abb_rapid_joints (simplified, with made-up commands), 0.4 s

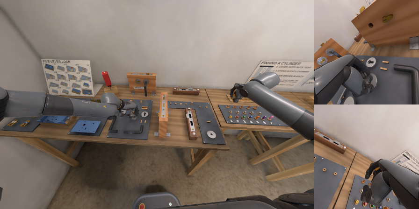R joints 12 78 -14 98 54 -61 44, 589 -525 163, 0 0 -100, 92 -39 0, 8, tips 18 29 108, 25 63 109, 6 44 75, -13 40 66. L joints 89 59 -118 102 68 -12 31, 600 124 45, 0 0 -100, -67 74 0, 26, tips 17 -24 124, 25 -68 125, 6 -64 124, -13 -42 57. Torso joints 704. Base. Camera 131 -6 612, 70 -5 -71, -7 -100 0
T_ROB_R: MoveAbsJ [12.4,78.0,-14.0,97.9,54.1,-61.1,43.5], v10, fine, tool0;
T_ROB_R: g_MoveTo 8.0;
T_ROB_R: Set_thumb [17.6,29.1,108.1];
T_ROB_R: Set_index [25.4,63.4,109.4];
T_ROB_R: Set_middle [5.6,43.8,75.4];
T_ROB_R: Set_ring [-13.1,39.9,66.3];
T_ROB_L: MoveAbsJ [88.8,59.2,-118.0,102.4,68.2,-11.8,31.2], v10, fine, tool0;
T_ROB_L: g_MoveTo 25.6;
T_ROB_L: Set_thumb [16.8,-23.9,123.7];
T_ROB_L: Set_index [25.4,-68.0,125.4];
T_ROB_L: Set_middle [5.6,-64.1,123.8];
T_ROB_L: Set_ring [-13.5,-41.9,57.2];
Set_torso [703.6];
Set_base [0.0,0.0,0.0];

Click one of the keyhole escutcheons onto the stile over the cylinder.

T_ROB_R: MoveAbsJ [12.4,77.9,-14.1,97.9,53.9,-61.0,43.6], v10, fine, tool0;
T_ROB_R: g_MoveTo 8.4;
T_ROB_R: Set_thumb [17.7,29.2,108.1];
T_ROB_R: Set_index [25.5,63.5,109.4];
T_ROB_R: Set_middle [5.6,43.7,75.6];
T_ROB_R: Set_ring [-13.3,40.0,65.7];
T_ROB_L: MoveAbsJ [90.7,60.1,-113.9,101.8,97.4,-15.6,15.9], v60, fine, tool0;
T_ROB_L: g_MoveTo 10.7;
T_ROB_L: Set_thumb [17.6,-30.5,122.6];
T_ROB_L: Set_index [25.2,-61.9,124.0];
T_ROB_L: Set_middle [5.6,-64.3,123.9];
T_ROB_L: Set_ring [-13.2,-41.2,57.7];
Set_torso [704.8];
